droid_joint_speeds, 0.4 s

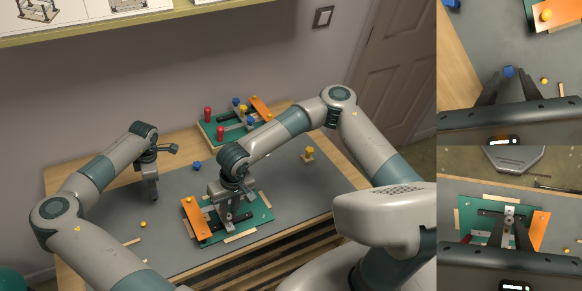R joints 93 13 -97 114 -90 83 -79, 468 31 107, 0 0 -100, 0 100 0, 22. L joints 87 34 -95 85 -92 83 -48, 682 212 68, 0 0 -100, -99 16 0, 47. Torso joints 674. Base. Camera -33 321 1014, 62 -30 -72, -41 -91 3

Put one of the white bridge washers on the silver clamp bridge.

[0.00, 0.00, 0.00, 0.02, -0.01, 0.00, 0.02, 0.87, -0.01, 0.00, 0.00, 0.00, -0.01, -0.01, 0.00, 0.63, 0.000, 0.000, 0.000, 0.000]
